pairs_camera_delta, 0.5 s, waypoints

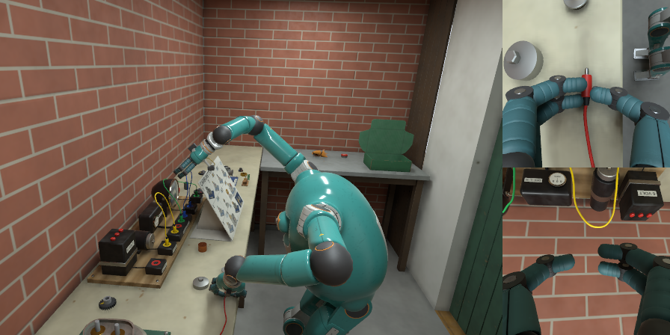R -291 21 1279, -77 61 18, 4 32 -95, 26, tips 0 -22 130, 12 21 131, -12 21 131. L -84 423 1101, -19 59 78, 95 30 1, 5, tips 0 13 129, 12 -7 129, -12 -10 131. Base. Camera 752, 4 -95 -31

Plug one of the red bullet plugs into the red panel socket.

R: position x=+0 y=+0 z=+0 rotation rx=+0.0 ry=+0.0 rz=+0.1 grip=-1 thumb thumb_x=+0 thumb_y=+0 thumb_z=+0 index index_x=+0 index_y=+0 index_z=+0 middle middle_x=+0 middle_y=+1 middle_z=+0 | L: position x=+1 y=-26 z=-8 rotation rx=+0.1 ry=+0.0 rz=+0.0 grip=-5 thumb thumb_x=+0 thumb_y=-3 thumb_z=-1 index index_x=+0 index_y=+1 index_z=+0 middle middle_x=+0 middle_y=+3 middle_z=-2
